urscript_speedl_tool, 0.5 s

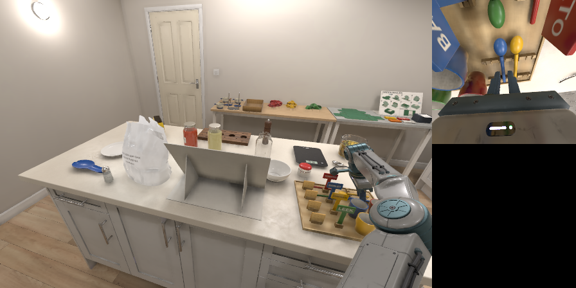R 622 559 600, 38 93 -3, 25 -7 97, 16. Base. Head -6 27. Camera 601, 0 46 89, 100 0 0

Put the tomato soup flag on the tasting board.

speedl(in_tool([-0.016, -0.071, -0.132, 0.00, 0.00, 0.00]), a=5)
rq_move(218)
set_base([0.000, 0.000, 0.000])
set_head([0.00, 0.00])
